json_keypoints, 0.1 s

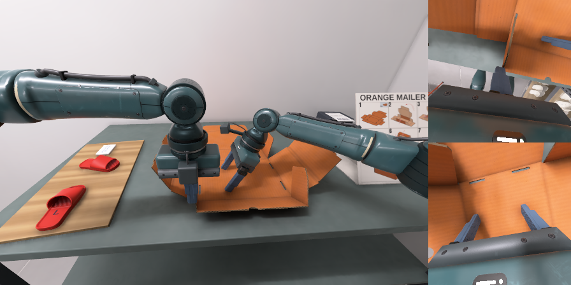R 501 -32 18, -4 47 -88, 100 9 0, 89. L 361 54 82, -1 1 -100, 9 -100 -1, 0. Base. Head 1 30. Camera 118 2 357, 87 2 -49, 2 -100 0
{"right": {"points": [505.5, -88.2, 123.8, 446.1, -36.6, 17.9, 555.1, -27.0, 18.0]}, "left": {"points": [361.8, 52.4, 202.2, 362.1, 44.2, 82.0, 360.3, 64.1, 82.3]}, "base": [0.0, 0.0, 0.000], "head": [0.020, 0.519]}

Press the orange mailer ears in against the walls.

{"right": {"points": [505.7, -86.8, 111.3, 444.6, -36.7, 5.6, 554.1, -27.0, 4.0]}, "left": {"points": [396.9, 53.3, 216.2, 398.0, 44.9, 96.1, 396.2, 64.8, 96.3]}}
